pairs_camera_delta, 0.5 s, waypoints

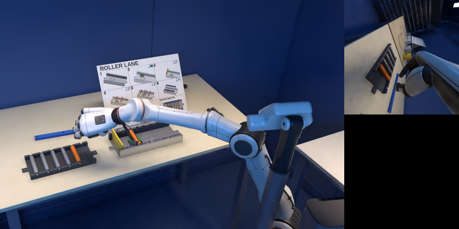R -354 87 1551, -46 30 83, -87 4 -50, 10, tips 21 44 176, 22 89 178, 9 62 105, -14 57 94, -31 55 85. Base. Camera 1054, 7 -83 -55

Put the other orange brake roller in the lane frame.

position x=-39 y=+48 z=+8 rotation rx=+0.5 ry=-1.3 rz=+0.2 grip=-1 thumb thumb_x=+0 thumb_y=+0 thumb_z=+0 index index_x=+1 index_y=+0 index_z=+0 middle middle_x=+0 middle_y=+0 middle_z=+0 ring ring_x=+0 ring_y=+0 ring_z=-1 little little_x=+0 little_y=+0 little_z=+0 | base forward=+0 left=+0 turn_left=+0.0
